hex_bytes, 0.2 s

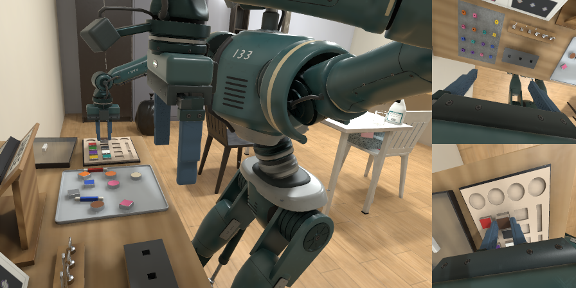R -385 410 1092, 0 100 -1, 92 0 38, 27. L -41 146 355, 0 100 0, -37 0 93, 110. Base. Camera 455, 3 34 94, 100 -9 0

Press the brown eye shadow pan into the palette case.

7FA80A83B800800800D6A800800800800800800000800800800
